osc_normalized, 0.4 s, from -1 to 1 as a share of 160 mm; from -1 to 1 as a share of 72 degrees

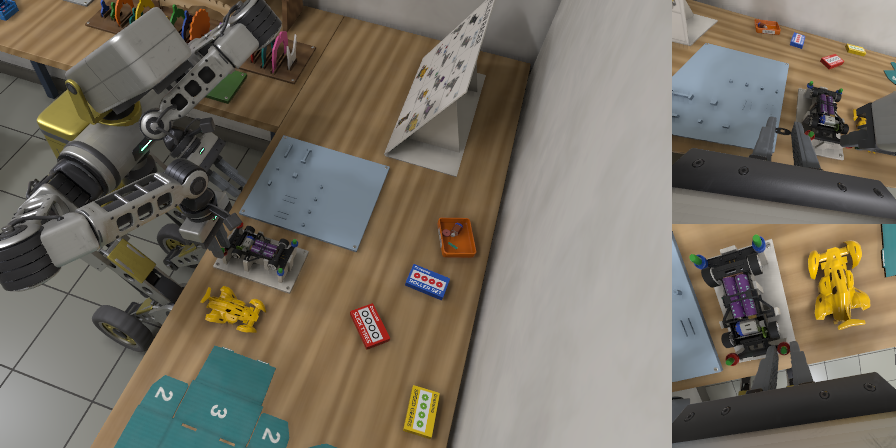R 359 -134 66, 20 1 -98, 7 -100 0, 18. L 326 -3 108, 81 6 -59, 8 -100 0, 23. Base. Camera 784 -617 1034, -20 54 -82, 91 41 5

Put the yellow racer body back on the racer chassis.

[0.017, -0.020, 0.078, -0.001, 0.006, 0.000, 0.68, 0.000, 0.000, 0.000, 0.000, 0.000, 0.000, 0.99, 0.000, 0.000, 0.000]
